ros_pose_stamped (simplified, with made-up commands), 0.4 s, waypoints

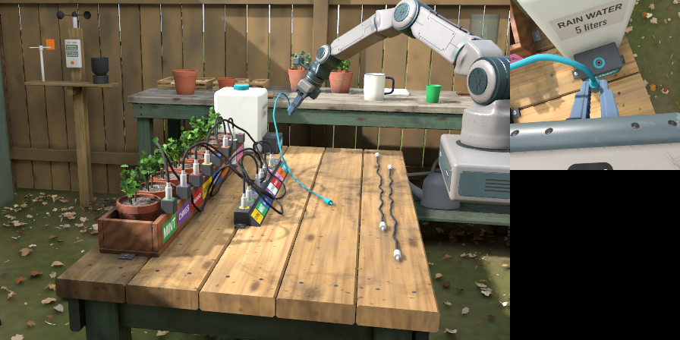R 640 -523 160, 56 -12 -82, -20 -98 1, 12. Base. Camera 324 1576 487, 20 -95 -25, -98 -21 1
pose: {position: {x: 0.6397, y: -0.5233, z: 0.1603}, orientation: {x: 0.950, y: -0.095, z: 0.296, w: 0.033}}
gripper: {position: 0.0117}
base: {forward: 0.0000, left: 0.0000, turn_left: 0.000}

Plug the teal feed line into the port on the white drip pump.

pose: {position: {x: 0.6822, y: -0.5430, z: 0.1217}, orientation: {x: 0.906, y: -0.194, z: 0.367, w: 0.084}}
gripper: {position: 0.0003}
base: {forward: 0.0001, left: 0.0000, turn_left: 0.000}
